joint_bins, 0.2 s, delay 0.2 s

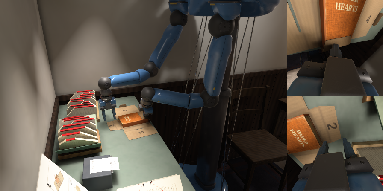R joints -16 30 62 1 -95 -76, 580 -72 35, -5 0 -100, 100 2 -5, 50. L joints -21 -4 104 31 -93 24, 365 -19 44, -10 -52 -85, 1 -85 52, 0. Torso joints 830. Base. Camera 715 1065 680, -27 -87 -41, -95 30 -1

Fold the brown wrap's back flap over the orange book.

123 136 109 128 136 121 135 128 128 128 128 128 128 1 128 128 128 128
